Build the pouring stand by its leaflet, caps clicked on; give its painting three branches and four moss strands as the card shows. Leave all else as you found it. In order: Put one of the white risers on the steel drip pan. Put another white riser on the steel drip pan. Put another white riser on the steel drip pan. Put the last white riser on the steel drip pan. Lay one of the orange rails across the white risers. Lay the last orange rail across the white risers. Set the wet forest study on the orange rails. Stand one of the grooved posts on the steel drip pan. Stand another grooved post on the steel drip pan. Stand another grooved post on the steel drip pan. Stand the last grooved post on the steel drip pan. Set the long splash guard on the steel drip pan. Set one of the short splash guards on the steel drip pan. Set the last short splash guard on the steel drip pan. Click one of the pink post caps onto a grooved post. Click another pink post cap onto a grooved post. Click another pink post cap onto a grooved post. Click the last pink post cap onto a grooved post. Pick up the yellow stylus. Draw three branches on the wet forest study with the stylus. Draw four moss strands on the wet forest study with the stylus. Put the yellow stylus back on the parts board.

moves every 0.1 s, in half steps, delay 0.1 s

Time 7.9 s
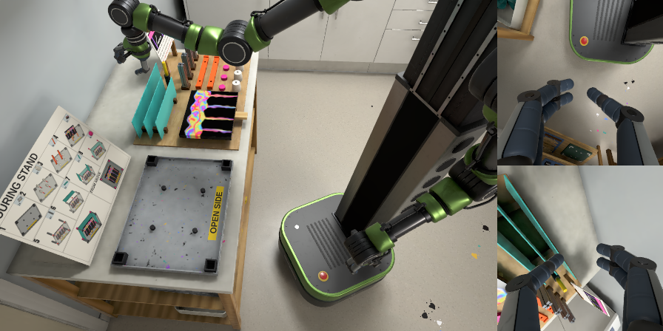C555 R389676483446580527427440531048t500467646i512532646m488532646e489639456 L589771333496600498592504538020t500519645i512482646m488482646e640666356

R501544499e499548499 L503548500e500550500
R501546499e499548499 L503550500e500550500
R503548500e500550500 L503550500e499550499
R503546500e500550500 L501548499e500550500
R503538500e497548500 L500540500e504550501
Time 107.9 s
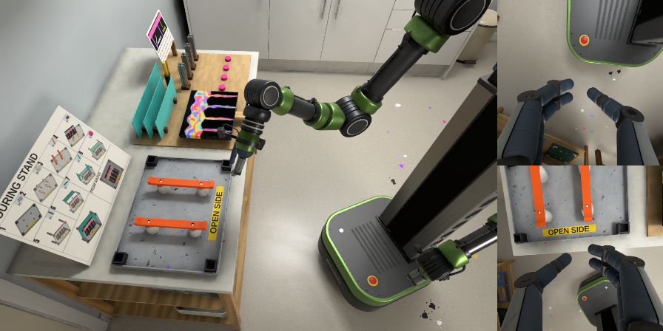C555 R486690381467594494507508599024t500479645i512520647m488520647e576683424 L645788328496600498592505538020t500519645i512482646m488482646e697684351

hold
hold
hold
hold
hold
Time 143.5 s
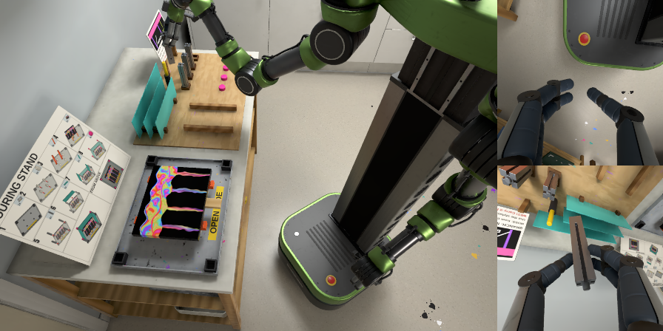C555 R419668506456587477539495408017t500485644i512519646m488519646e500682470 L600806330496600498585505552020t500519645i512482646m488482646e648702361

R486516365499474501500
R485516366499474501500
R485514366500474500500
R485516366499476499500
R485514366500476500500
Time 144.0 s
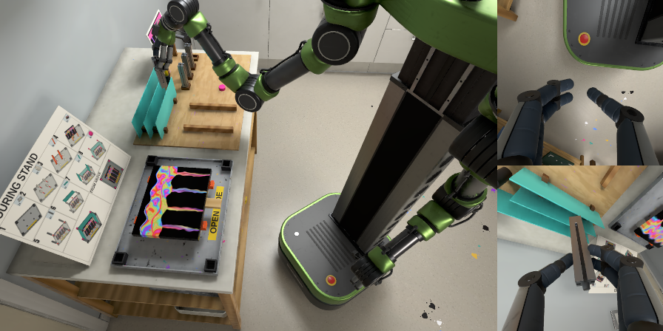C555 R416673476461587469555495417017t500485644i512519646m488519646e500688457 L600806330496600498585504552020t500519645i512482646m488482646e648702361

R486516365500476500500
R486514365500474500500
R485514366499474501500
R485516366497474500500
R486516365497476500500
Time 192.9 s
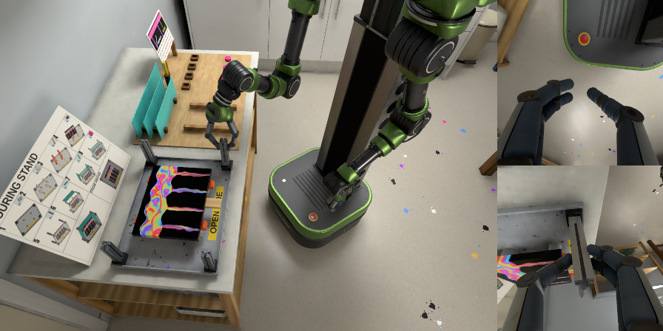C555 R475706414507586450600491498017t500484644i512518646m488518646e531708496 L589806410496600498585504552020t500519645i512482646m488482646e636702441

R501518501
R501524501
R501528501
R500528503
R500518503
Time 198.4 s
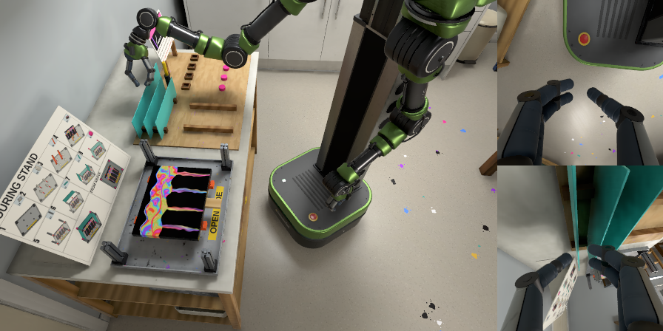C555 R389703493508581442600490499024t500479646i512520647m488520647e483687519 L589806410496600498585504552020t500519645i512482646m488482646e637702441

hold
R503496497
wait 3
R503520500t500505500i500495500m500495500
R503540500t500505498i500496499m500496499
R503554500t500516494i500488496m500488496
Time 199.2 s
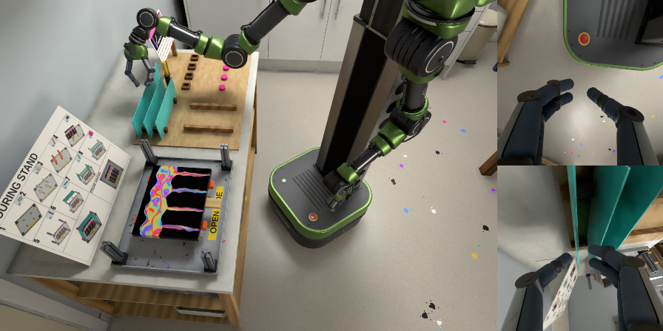C555 R389705493508581442600490499021t500481646i512519647m488519647e484688519 L589806410496600498585505552020t500519645i512482646m488482646e637702441

R501546501t500505500i500495500m500494500
R503530500m500497501
R503514500t500498503i500499502m500499502
Rt500502501i500497500m500496500
Rt500504500i500495500m500495500
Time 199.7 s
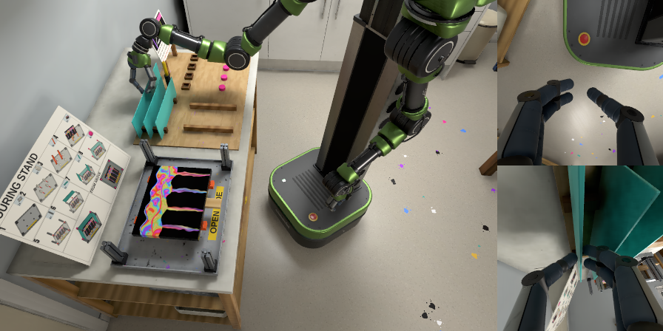C555 R389713493508581442600490499008t500487645i512513647m488512647e485689519 L589806410496600498585505552020t500519645i512482646m488482646e637702441

Rt500505500i500495500m500495500
R503494500t500505500i500496500m500495500
R503478500t500499500i500495500m500499500
R503458500t500512493i500490495m500490495
R501438496t500524485i500481490m500480489
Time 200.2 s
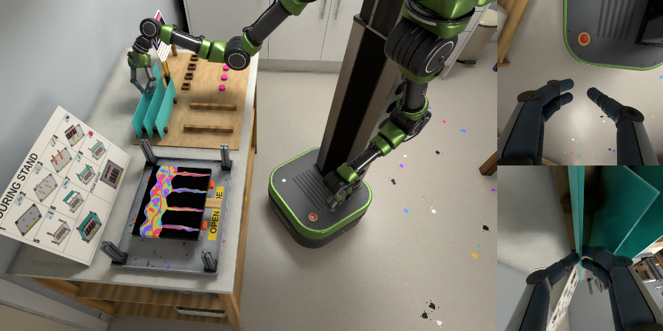C555 R389712493508581442600490499000t500491646i512508647m488508647e485689519 L589806410496600498585504552020t500519645i512482646m488482646e637702441

R503426487t500532478i500476485m500475485
R506420463t500530480i500477486
R509416436
R511422406
R513432389
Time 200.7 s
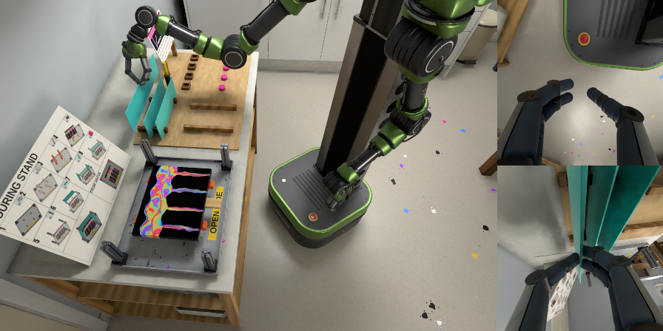C555 R390696486507581442600490499000t500493644i512506646m488506646e481686515 L589806410496600498585505552020t500519645i512482646m488482646e637702441

R515444377
R515452374499500499500
R515458372
R515462369
R516468367
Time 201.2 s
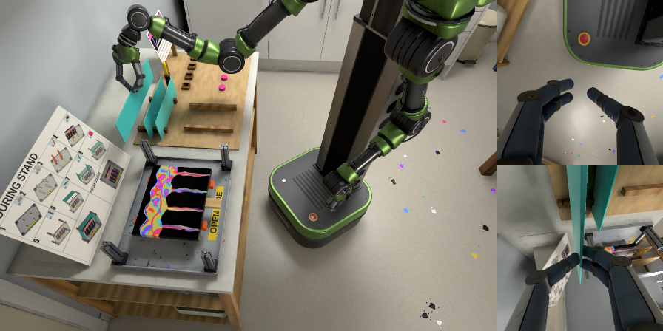C555 R392685462508581442599490499000t500493644i512506646m488506646e478683504 L589806410496600498585504552020t500519645i512482646m488482646e637702441

R516468367500498500500
R515468369
R515470369
R515470369
R516470370
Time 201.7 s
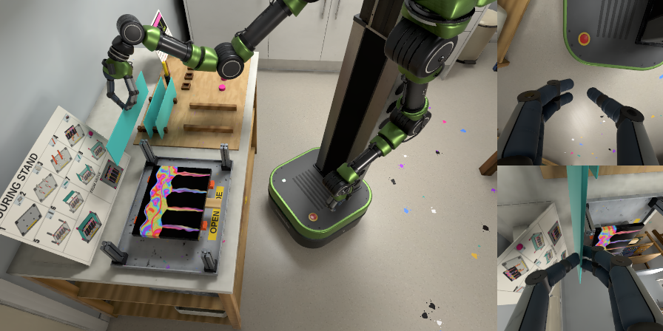C555 R395679433509581442599489500000t500493644i512506646m488506646e477677490 L589806410496600498585504552020t500519645i512482646m488482646e637702441

R516470370500500500500
R516470370
R515472369t500528482
R515474369
R515478369
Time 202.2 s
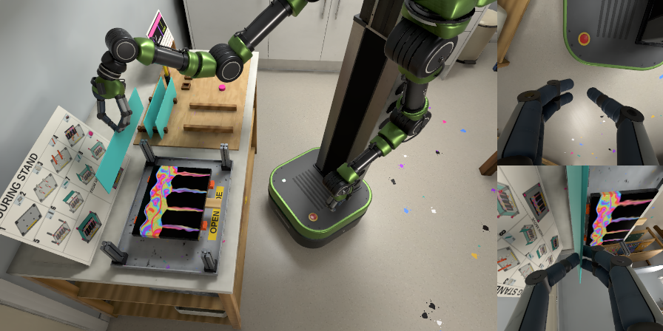C555 R398673404509581443599489500000t500493644i512506646m488506646e476667474 L589806410496600498585504552020t500519645i512482646m488482646e637702441

R515484372
R514496384499500499500
R513510404
R508522440
R504530471
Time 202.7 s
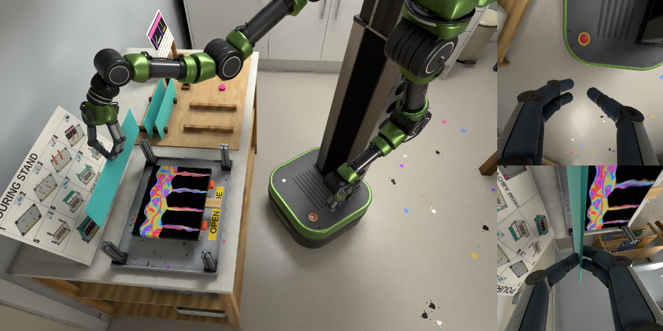C555 R401672377510581443599488501000t500493644i512506646m488506646e477653460 L589806410496600498585504552020t500519645i512482646m488482646e637702441

R502528494
R501524501
R502514504
R501506501
hold
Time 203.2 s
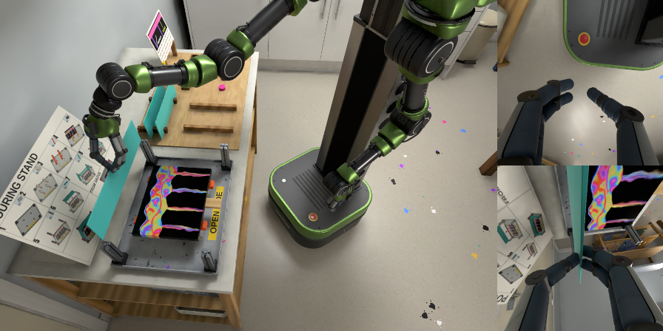C555 R401678373510581442599488501000t500493644i512506646m488506646e478653458 L589806410496600498585504552020t500519645i512482646m488482646e637702441

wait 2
R502498504
hold
R502498504501500501500i500476486
R502498504504500498500
R501502501
R501508501504500498500
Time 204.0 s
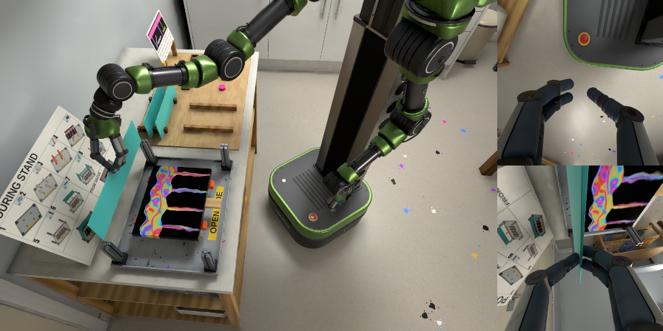C555 R401678373510582443599488500000t500493644i512506646m488506646e478653458 L589806410496600498585504552020t500519645i512482646m488482646e637702441

R503512500
R503512500
R501510501
R501508501
R501504501
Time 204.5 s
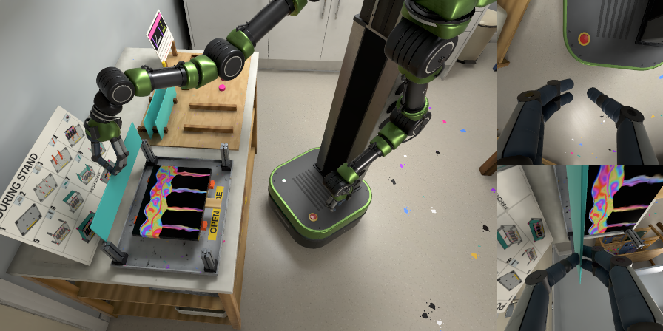C555 R401681373511583445599487500000t500493644i512506646m488506646e478652458 L589806410496600498585504552020t500519645i512482646m488482646e637702441

R501504499
hold
R503502500
R503502503
R503506505497500500500
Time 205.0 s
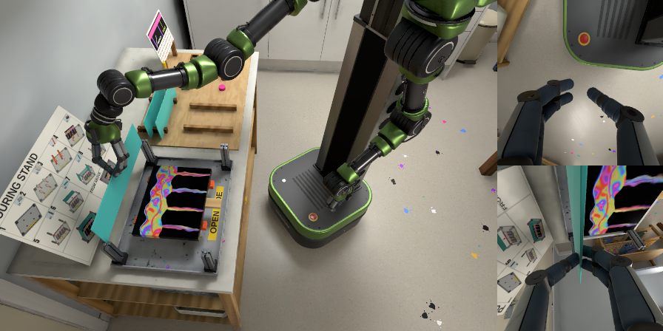C555 R401682372511583445599487500000t500493644i512506646m488506646e478652458 L589806410496600498585504552020t500519645i512482646m488482646e637702441

R503506505t500527483i500476485m500475485
R502508507497500500500
R502506504
R502504504
hold
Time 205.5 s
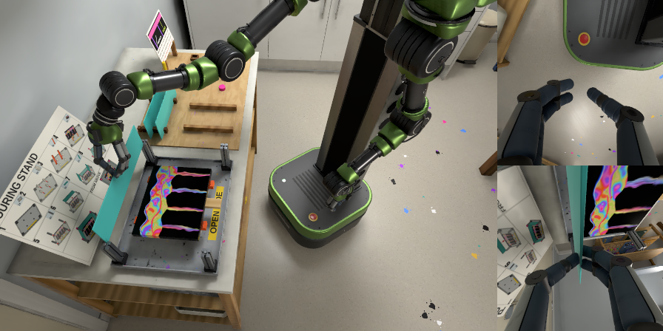C555 R401684373511582443599487500000t500493644i512506646m488506646e478654458 L589806410496600498585504552020t500519645i512482646m488482646e637702441

hold
hold
hold
R502498504
R500498506
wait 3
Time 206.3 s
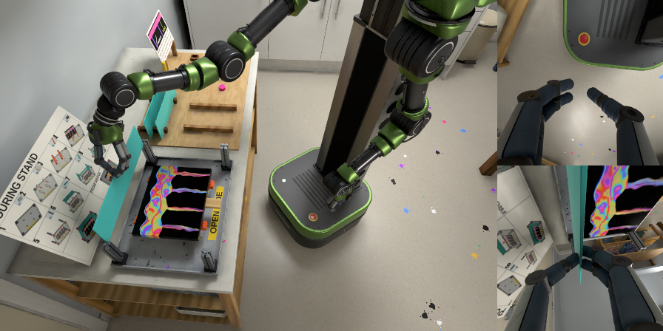C555 R401684373511582443599487500000t500493644i512506646m488506646e478654459 L589806410496600498585504552020t500519645i512482646m488482646e637702441

R501514501
R501532501
R503552503
R501560501497500500500
R503566500
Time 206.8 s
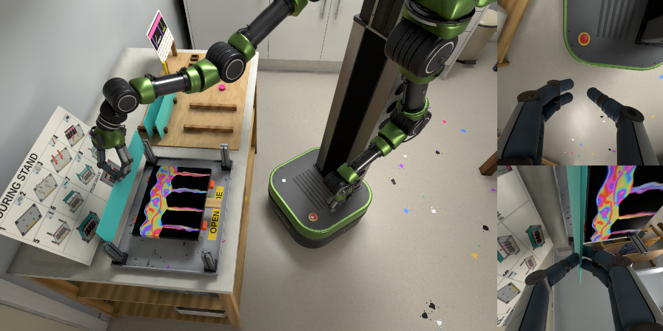C555 R401691373511582443599487500000t500493644i512506646m488506646e479656459 L589806410496600498585504552020t500519645i512482646m488482646e637702441

R503568500
R503560500
R501552501
R503540503
R503530503
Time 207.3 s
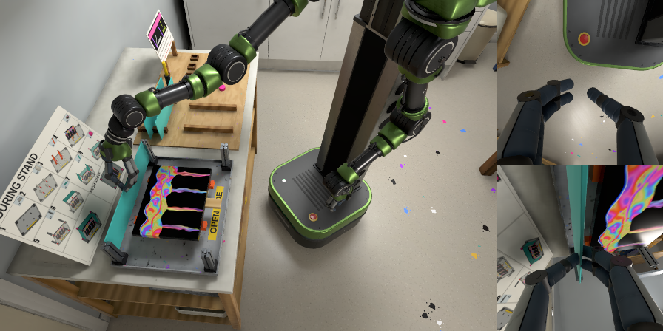C555 R401705373511581442599487501000t500493644i512506646m488506646e480658460 L589806410496600498585505552020t500519645i512482646m488482646e637702441

hold
hold
R503502503
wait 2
Rt500514493i500487493m500486493
Rt500499500i500499500m500499500
Rt500498500i500501500m500501500
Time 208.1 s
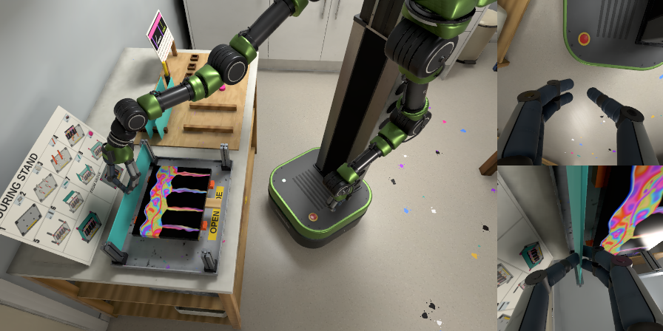C555 R401707373511581442599487501000t500492644i512506646m488506646e480659460 L589806410496600498585505552020t500519645i512482646m488482646e637702441

Rt500498500i500503500m500503500
R501502501t500497500i500504500m500504500
Rt500495500i500506500m500506500
Rt500494501m500506500
Rt500496501
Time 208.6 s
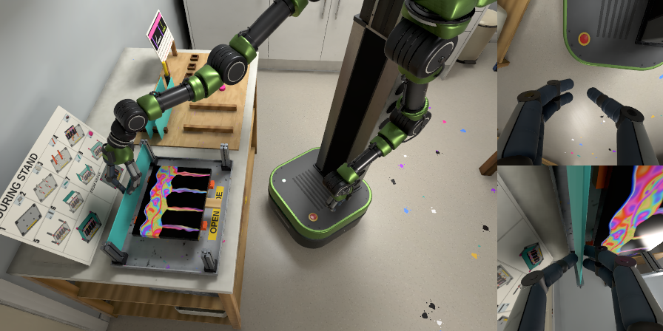C555 R401708373511581442599487501007t500487644i512512646m488512646e480659460 L589806410496600498585504552020t500519645i512482646m488482646e637702441

hold
Ri500501501
R501488501
R501474501
R501456501i500501500
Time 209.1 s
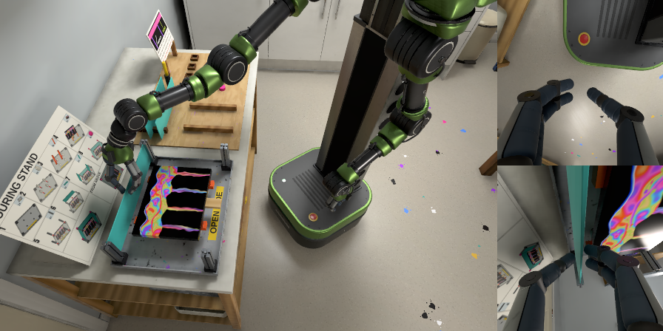C555 R401707373511581442599487500013t500484645i512515647m488515646e480659460 L589806410496600498585504552020t500519645i512482646m488482646e637702441

R503444503
R503438503
R503440503
R501454501
R501472501
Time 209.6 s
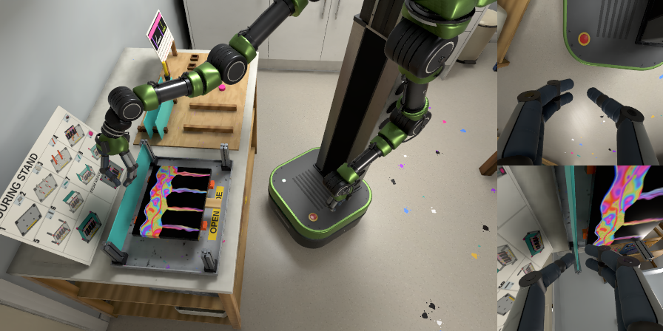C555 R401695373511581442599487500014t500484645i512515647m488515646e480658460 L589806410496600498585505552020t500519645i512482646m488482646e637702441

hold
hold
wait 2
R501492501e499490499 L501492501e499494499
R501478501e499476499 L501480501e499482499
R501462501e499460499 L501464501e499464499
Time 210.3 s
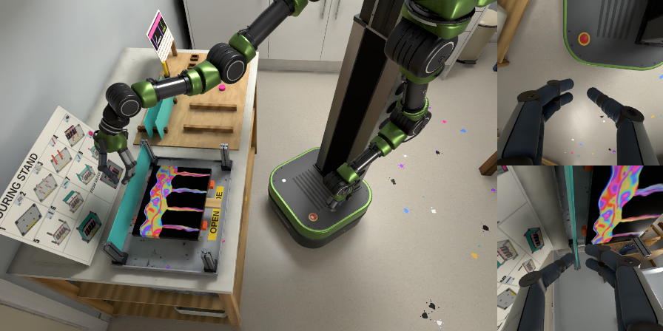C555 R401693373511581442599487501014t500484645i512515647m488515646e479656460 L589805410496600498585504552020t500519645i512482646m488482646e637701441

R503448503e499448499 L500450500e500452500
R503436503e499442499 L500436500e501446501
R503436503e499442499 L500436500e503446503
R501440501e499444499 L501442501e501448501
R501446501e499446499 L501448501e500450500
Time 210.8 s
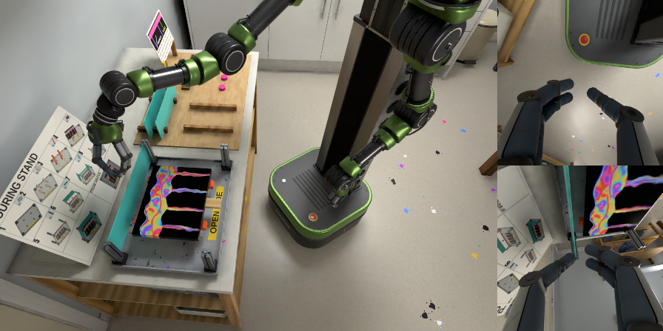C555 R401682373511581442599487501014t500484645i512515647m488515646e479647459 L589794410496600498585505552020t500519645i512482646m488482646e637692442

R500448503e499446499 L501448501e499450499
R502448504e499446499 L501448501e499450499
R502450504e499446499 L501450501e497450497
R503448503e499446499 L501450501e497450497
R501446501e499444499 L500448500e499450499
